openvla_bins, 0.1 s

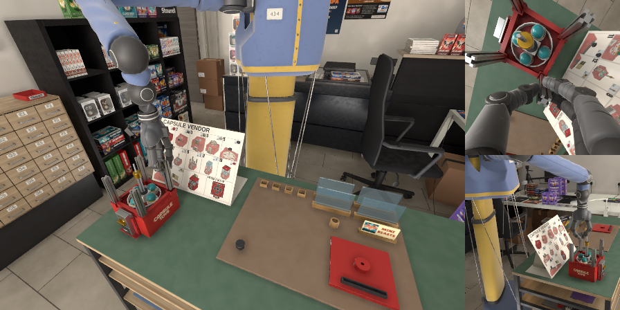R -247 39 744, 3 82 57, 7 -57 82, 6, tips 0 -15 176, 15 9 176, -15 19 178. Base. Camera 650, -2 -84 -55

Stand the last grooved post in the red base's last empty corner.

128 130 129 128 128 128 0 128 128 128 128 128 128 128 128 128 128 128 128
